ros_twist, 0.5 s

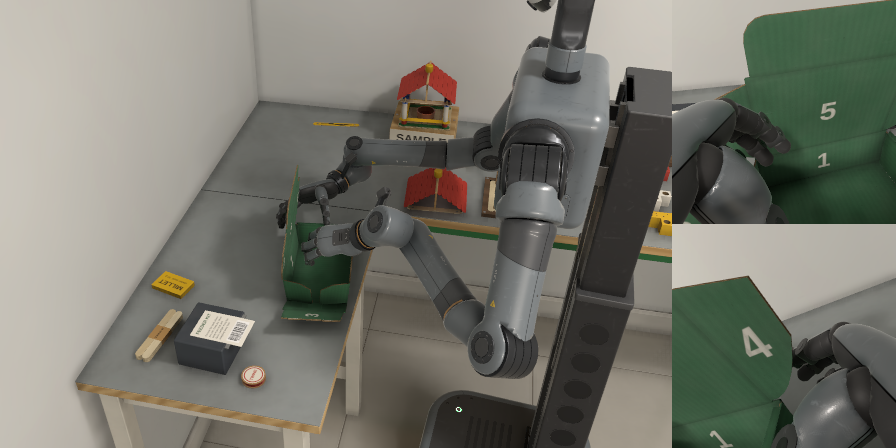R 592 -84 70, -10 92 -37, 100 10 -1, 96, tips 24 -14 122, 29 106 124, 6 107 125, -18 107 121. L 459 89 146, 18 -50 -84, -96 -29 -3, 80, tips 17 2 123, 28 -94 125, 6 -94 125, -17 -94 121. Base. Camera 82 1265 1152, 24 -76 -61, -96 -30 -1

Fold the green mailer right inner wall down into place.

right_twist: {linear: {x: 0.000, y: -0.001, z: -0.026}, angular: {x: 0.00, y: 0.00, z: 0.00}}
right_gripper: {position: 0.096}
right_thumb: {thumb_x: -0.008, thumb_y: 0.001, thumb_z: 0.000}
right_index: {index_x: 0.000, index_y: 0.000, index_z: 0.000}
right_middle: {middle_x: 0.000, middle_y: 0.000, middle_z: 0.000}
right_ring: {ring_x: 0.000, ring_y: 0.000, ring_z: 0.000}
left_twist: {linear: {x: 0.000, y: 0.000, z: 0.000}, angular: {x: 0.00, y: 0.00, z: 0.00}}
left_gripper: {position: 0.080}
left_thumb: {thumb_x: 0.000, thumb_y: 0.000, thumb_z: 0.000}
left_index: {index_x: 0.000, index_y: 0.000, index_z: 0.000}
left_middle: {middle_x: 0.000, middle_y: 0.000, middle_z: 0.000}
left_ring: {ring_x: 0.000, ring_y: 0.000, ring_z: 0.000}
cmd_vel: {linear: {x: 0.000, y: 0.000}, angular: {z: 0.000}}
